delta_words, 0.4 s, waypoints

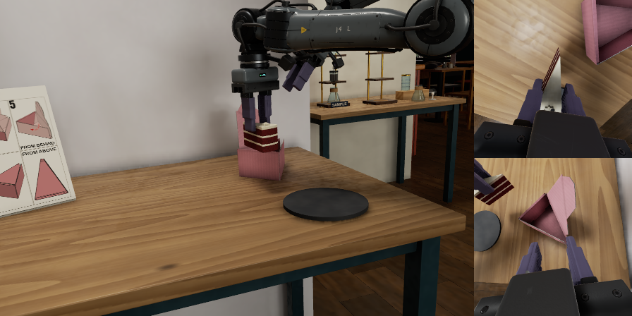R 150 85 1130, -53 77 -35, -45 9 89, 39. L 37 148 890, 0 100 0, 81 0 58, 31. Base. Camera 306, -1 24 97, 100 6 0

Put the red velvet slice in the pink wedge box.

R right 0 L right 10 up 5 away 57 cw 26 close 2 B500500500
